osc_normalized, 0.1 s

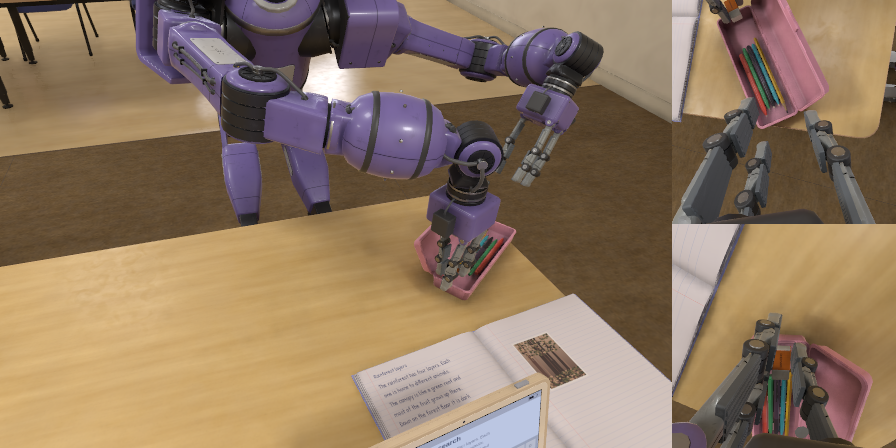R 620 213 66, 0 0 -100, -90 -44 0, 18. L 459 424 148, 23 -50 -84, -91 -40 -1, 45. Camera 1172 -168 672, -75 22 -62, 28 96 1

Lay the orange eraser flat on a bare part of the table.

[0.032, -0.115, -0.006, 0.000, 0.000, 0.000, 0.79, 0.000, -0.001, 0.000, 0.000, 0.000, 0.000, 0.30]
